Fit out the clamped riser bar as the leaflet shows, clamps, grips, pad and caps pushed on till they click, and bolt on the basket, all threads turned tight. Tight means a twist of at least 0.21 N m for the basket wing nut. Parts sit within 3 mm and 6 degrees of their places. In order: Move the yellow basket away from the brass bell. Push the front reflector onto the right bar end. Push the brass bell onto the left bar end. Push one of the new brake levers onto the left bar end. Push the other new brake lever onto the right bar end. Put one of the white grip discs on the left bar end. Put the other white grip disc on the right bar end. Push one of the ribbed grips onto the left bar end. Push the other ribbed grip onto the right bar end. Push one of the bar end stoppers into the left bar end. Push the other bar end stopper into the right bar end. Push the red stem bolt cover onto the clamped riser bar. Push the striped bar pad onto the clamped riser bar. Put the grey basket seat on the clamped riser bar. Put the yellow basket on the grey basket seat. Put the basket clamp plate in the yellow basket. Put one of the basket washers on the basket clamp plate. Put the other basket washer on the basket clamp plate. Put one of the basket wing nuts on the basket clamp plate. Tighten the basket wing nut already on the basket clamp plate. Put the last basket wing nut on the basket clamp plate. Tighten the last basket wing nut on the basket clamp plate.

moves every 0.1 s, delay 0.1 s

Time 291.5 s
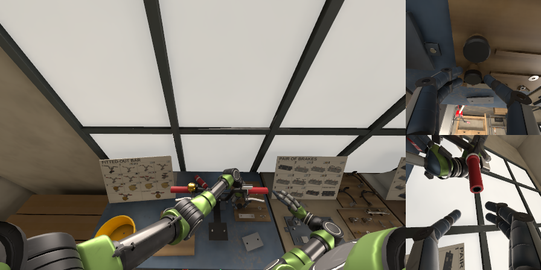C544 R598677325427465559502413451043t500469646i512529647m488529646e563660246 L557721326499592461600500499036t500527646i512474647m488474647e485640287

Lt500495500m500506500
Lt500495500i500505500m500506500
Lt500499500i500501500m500501500
Lt500493497i500506498m500505498
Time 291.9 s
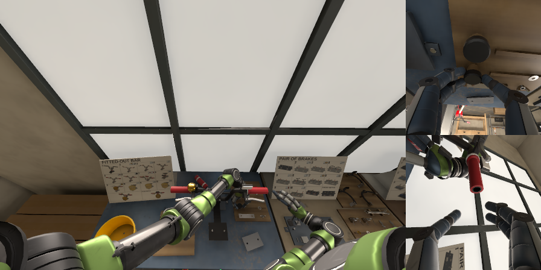C544 R598677325427465559502413451043t500469646i512529647m488529646e563660246 L557721326499592461600500499027t500523646i512478647m488479647e485640287

Lt500487495i500510496m500510496
Lt500483493i500514495m500513495
hold
hold
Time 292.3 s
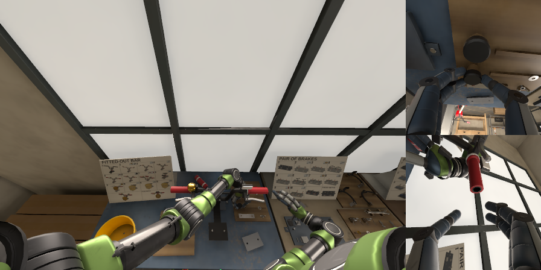C544 R598677325427465559502413451043t500469646i512529647m488529646e563660246 L557721326499592461600500499025t500521645i512478647m488480647e485640287

hold
L499486500t500485495m500513496
L499472503500499500500
L497461513499495500500
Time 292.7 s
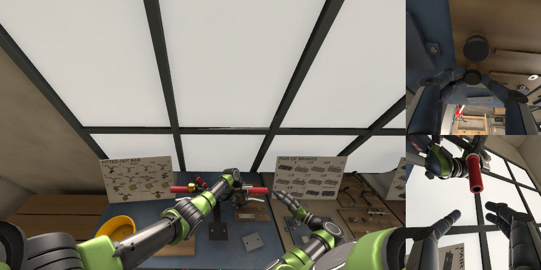C544 R598677325427465559502413451043t500469646i512529647m488529646e563660246 L557720326499592461600500499024t500521645i512478647m488480647e485640287

L492457525497491501500
L483454535495489501500
L474450539493490501500
L462449537492492499500
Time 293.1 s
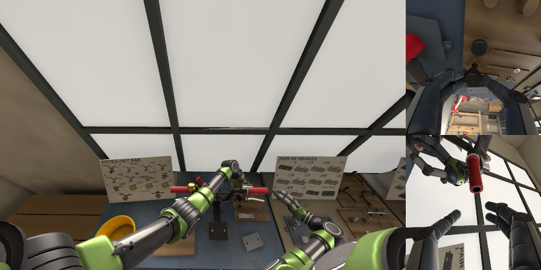C544 R598676325427465559502413451043t500469646i512529647m488529646e563660246 L555707333502591459600501507024t500521645i512478647m488480647e482640288

L453449531491494496500
L444452523490494491500
L437456517489494487500
L433461512488493483500
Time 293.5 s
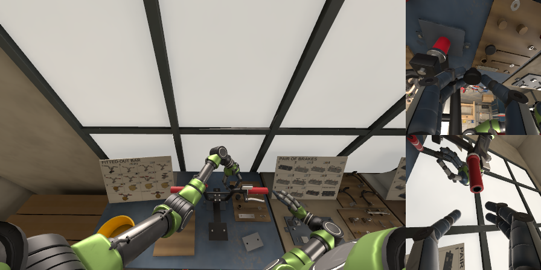C544 R598677325427465559502413451043t500469646i512529647m488529646e563660246 L541692343510587451599497515024t500521645i512478647m488480647e476641293

L430463508489491479500
L428466505490490477500
L426467503491489475500
L425468501492488475500
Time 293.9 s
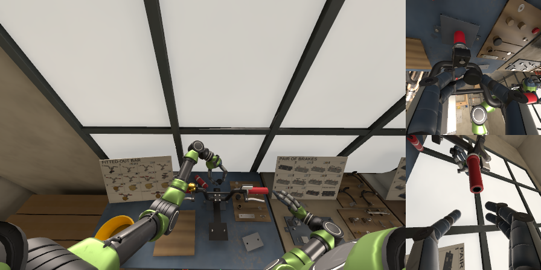C544 R598677325427465559502413451043t500469646i512529647m488529646e564660246 L521680346533576444594478525024t500521645i512478647m488480647e462646291

L424469500493487475500
L424471499494486475500
L424473497494486475500
L424476496493486475500
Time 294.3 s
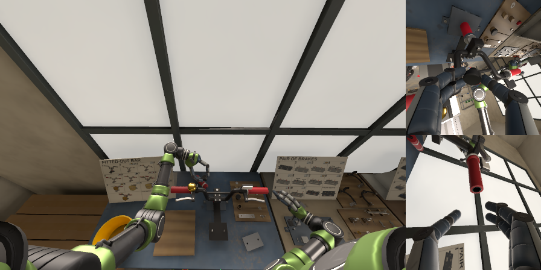C544 R598676325427465559502413451043t500469646i512529647m488529646e564660246 L500671346558561446581457540024t500521645i512478647m488480647e449651284

L423479494493485475500
L423483493491484475500
L423488491490484474500
L423495487487483472500
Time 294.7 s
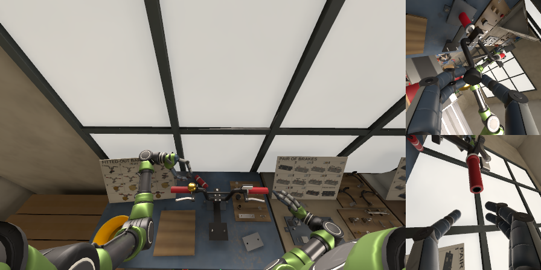C544 R598676325427465559502413451043t500469646i512529647m488529646e564660246 L477664345580539453560443555024t500521645i512478647m488480647e440654278

L424502483485482469500
L432513474482482466500
L443522467480483463500
L465530460479487464500
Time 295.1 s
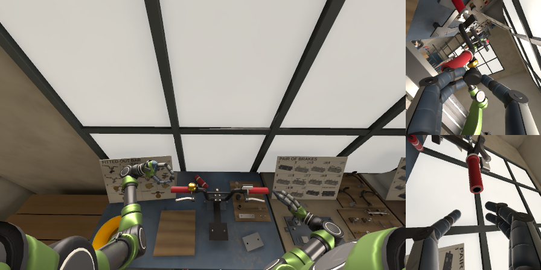C544 R598676325427465559502413451043t500469646i512529647m488529646e564660246 L455664341594504466529438573024t500521645i512478647m488480647e434656270

L484532460481491468500
L497525469486495477500
L501515481
hold
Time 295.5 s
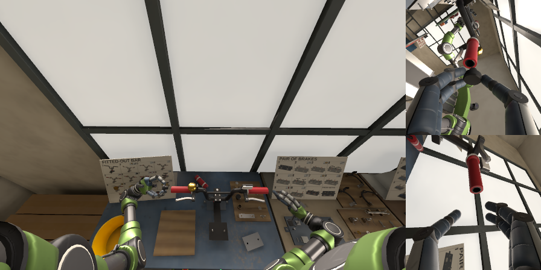C544 R598676325427465559502413451043t500469646i512529647m488529646e564660246 L449671330593469479502448586024t500521645i512478647m488480647e435659261

hold
hold
hold
hold
hold
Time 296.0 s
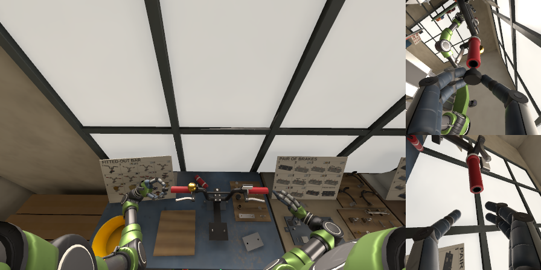C544 R598676325427465559502413451043t500469646i512529647m488529646e564660246 L449672329592466480501450587024t500521645i512478647m488480647e436659260

R500500498 L501500499
hold
L501500499
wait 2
L505498499500501503500
L510497499500501505500
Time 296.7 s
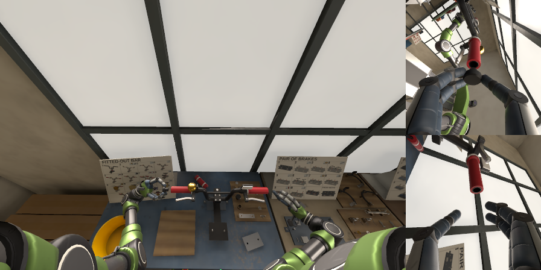C544 R598677325427465559502413451043t500469646i512529647m488529646e564660246 L450672329592466479501450587024t500521645i512478647m488480647e436659260

L512497499500501505500
L511498499
L509499499
L508499499
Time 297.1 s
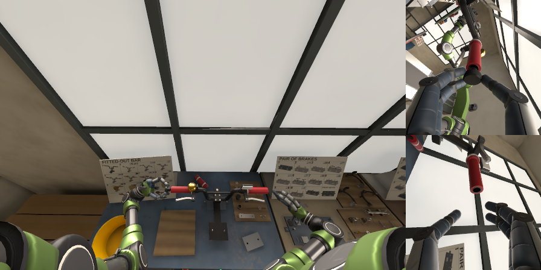C544 R598677325427465559502413451043t500469646i512529647m488529646e564660246 L453672329593470479504450587024t500521645i512478647m488480647e437659258

L508500499
L508500499
L506500498
hold
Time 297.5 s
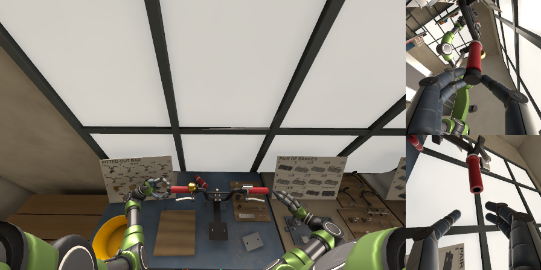C544 R598677325427465559502413451043t500469646i512529647m488529646e564660246 L455672329593470479504450587024t500521645i512478647m488480647e438660257

hold
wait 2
L505500499t500477490i500521492m500520492
L510500498t500468483i500529487m500528487
L514500498t500467483
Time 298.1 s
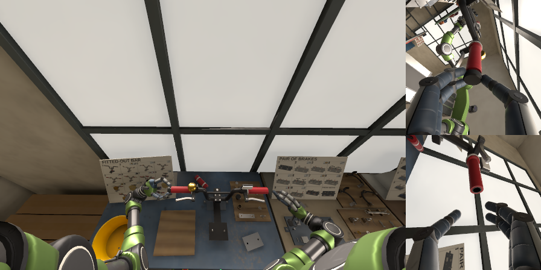C544 R598677325427465559502413451043t500469646i512529647m488529646e564660246 L456672329593470479504450587024t500521645i512479646m488480646e439660256

L515500498i500529487
R501500499 L513500498
hold
Lt500467482i500527488
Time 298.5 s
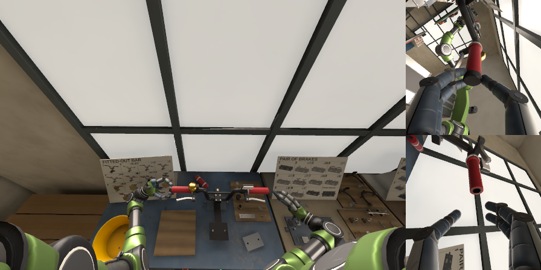C544 R599676325427465559502413451043t500469646i512529647m488529646e565660246 L459672329593470479504450586022t500520644i512480646m488481646e441660255

hold
hold
hold
R502500499 L507501498
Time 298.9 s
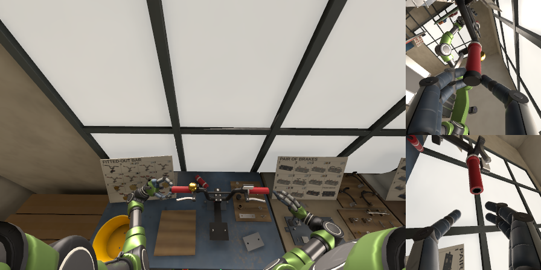C544 R599676325427465559502413451043t500469646i512529647m488529646e566660247 L460672329593470479503450586022t500519644i512479646m488481646e441660255

L504501498
L500501498
L497501498
L496501498
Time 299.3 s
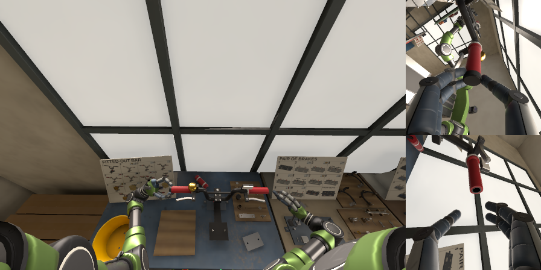C544 R599677325427465559502413451043t500469646i512529647m488529646e565660247 L459672329593470479504450586022t500520644i512479646m488481646e440660256

hold
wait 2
Lt500475488i500521492m500521492
Lt500491497i500508498m500507498
Lt500501500i500499500m500499500
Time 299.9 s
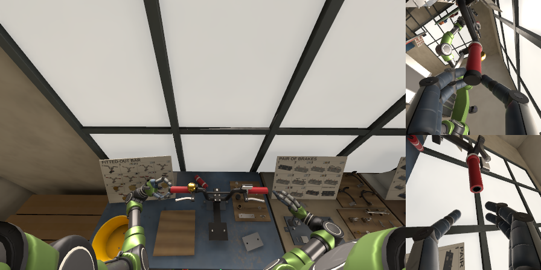C544 R598677325427465559502413451043t500469646i512529647m488529646e564660246 L457672329593470479504450586023t500520644i512479646m488481646e439660256

Lt500501500i500498500m500498500
Lt500502500i500496500m500497500
Lt500502500i500496500m500496500
Lt500505500i500495500m500494500
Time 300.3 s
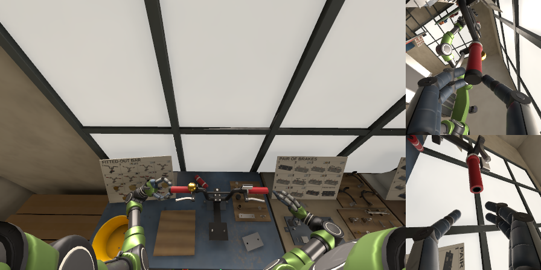C544 R599677325427465559502413451043t500469646i512529647m488529646e564660246 L457672329593470479504450587030t500524645i512477646m488479646e439660256

Lt500506500
Lt500504501m500496500
Lt500501501
hold
hold
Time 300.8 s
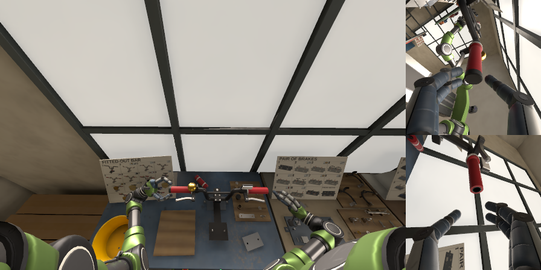C544 R599677325427465559502413451043t500469646i512529647m488529646e564660246 L457672329593470479504450587040t500529645i512472647m488472646e439660256

hold
R492508489499502504500 L486504502
R483517479498504508500 L472507505501500500500
R473528467496508512500 L461503503504498502500
R466533460495511514500 L458494498508496505500
R465534459494512515500 L462482490512492508500
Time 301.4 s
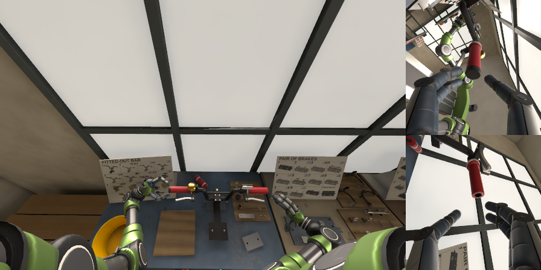C544 R595681320432462562506412453043t500469646i512529647m488529646e559661244 L451673330593471479504449586040t500529646i512472647m488472646e436659260

R467531463494511514500 L468474484515490510500
R477521474496508510500 L474469481516489512500
L479470481515489512500
L485477486511492509500
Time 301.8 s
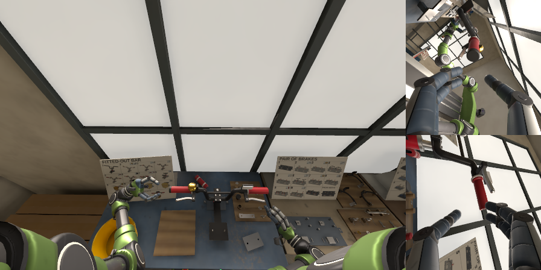C544 R586690309446457572513411457043t500469646i512529647m488529646e545660239 L441668327597482484501438579040t500529646i512472647m488472646e436659257

hold
R500501499
L499498498501499500500
L500499499
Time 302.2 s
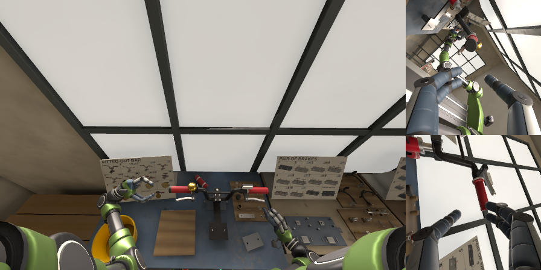C544 R585691308448457573514411457043t500469646i512529647m488529646e543660239 L437662324599491490501431573040t500529646i512472647m488472646e437660253

hold
hold
B496496503
B490490509
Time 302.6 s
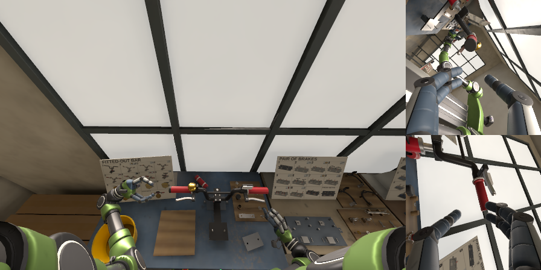C544 R585691308448457573514411457043t500469646i512529647m488529646e543660239 L437662324599491491501431573040t500529646i512472647m488472646e437660253

B482481515
B476474521
B469467527
B463461532
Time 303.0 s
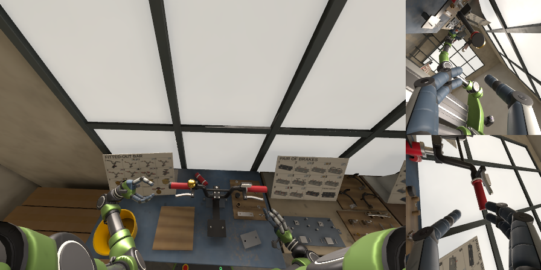C544 R585691307448457574514411458043t500469646i512529647m488529646e545660238 L438663323599491491501431573040t500529646i512472647m488472646e439660252

B459455536
B456451540
B453448543
B451446543
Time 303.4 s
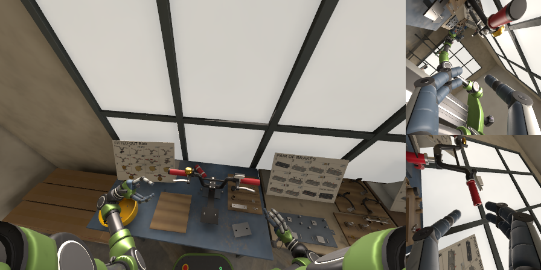C544 R585691308448457573514411457043t500469646i512529647m488529646e544660239 L437662324599491491501431573040t500529646i512472647m488472646e438660253

B451446543
B453447543
B454450542
B457453538
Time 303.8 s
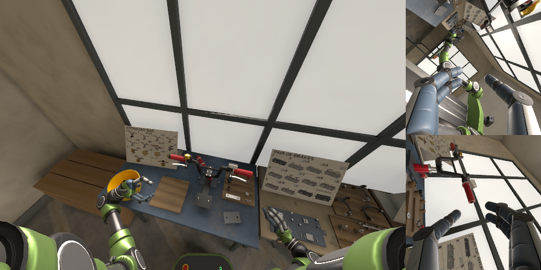C543 R585691309448456573514411457043t500469646i512529647m488529646e543660240 L437662324599491491501431573040t500529646i512472647m488472646e437660254

B461458534
B467463530
B472470525
B478477519
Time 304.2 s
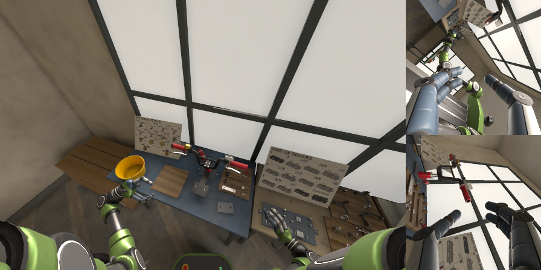C543 R584691309448456573514411457043t500469646i512529647m488529646e543660240 L437662324599491491501431572040t500529646i512472647m488472646e436660254

B485485513
B493493507
B498494504
B499488507
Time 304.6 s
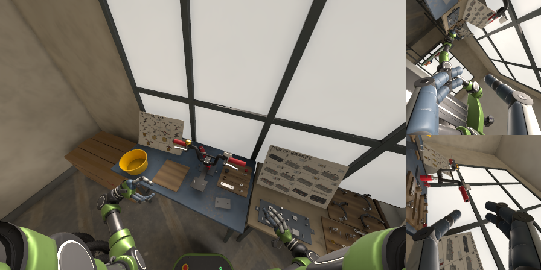C543 R584691309448456573515411457043t500469646i512529647m488529646e542660240 L436662324599491491501431572040t500529646i512472647m488472646e436660254

B497476514
B495465521
B494455527
B493447533
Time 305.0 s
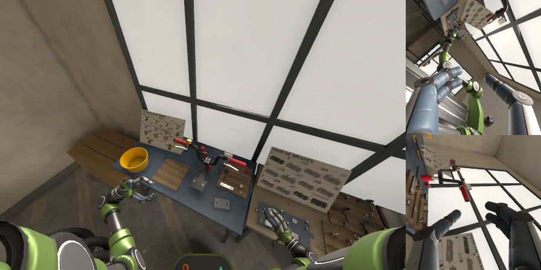C544 R586691308448457574514410458043t500469646i512529647m488529646e546660238 L438663324599491491500431573040t500529646i512472647m488472646e440660252

B492440537
B492434540
B492431542
B492429544
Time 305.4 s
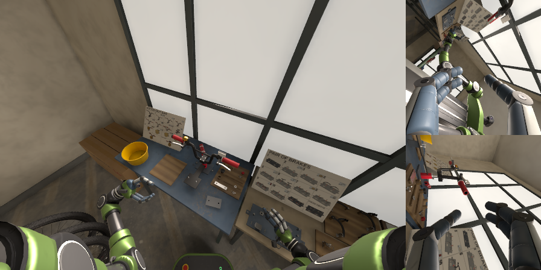C544 R585691308448457573514411457043t500469646i512529647m488529646e544660239 L437662324599491491501431573040t500529646i512472647m488472646e437660254

B492430544
B493432542
B493436540
B493441536
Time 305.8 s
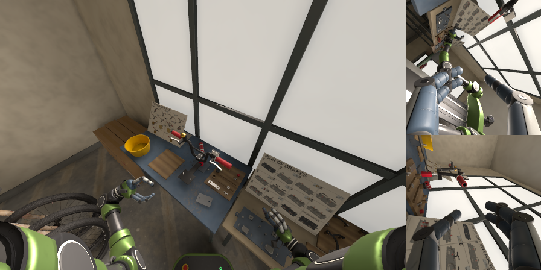C544 R584691308448456573514411457043t500469646i512529647m488529646e543660239 L437662324599491491501431573040t500529646i512472647m488472646e436660254

B493449532
B494458526
B495468520
B497478513
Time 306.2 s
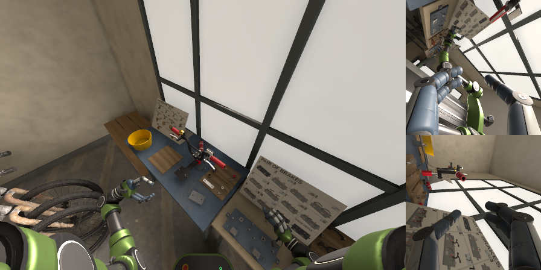C544 R584692308448456573515411457043t500469646i512529647m488529646e542660239 L436662324599491491501431573040t500529646i512472647m488472646e436660253

B499490507
hold
hold
hold
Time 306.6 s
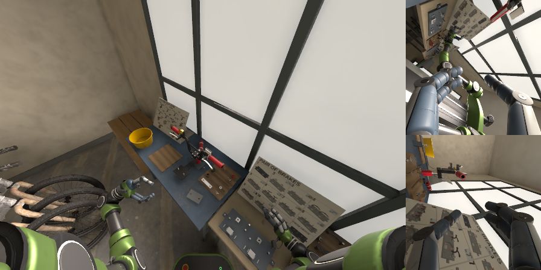C544 R584692308448457573515411457043t500469646i512529647m488529646e542660239 L436662324599491491501431573040t500529646i512472647m488472646e436660254

hold
hold
hold
hold
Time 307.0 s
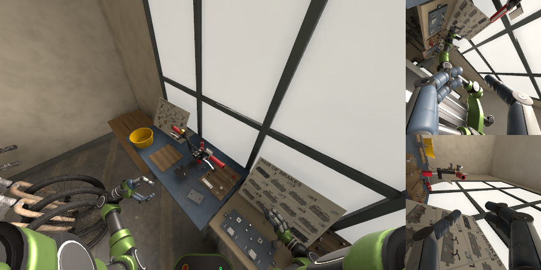C544 R585691308448457573514411457043t500469646i512529647m488529646e543660239 L437662324599491491501431573040t500529646i512472647m488472646e437660253

hold
hold
R493501509492498510500
R486503519483496521500
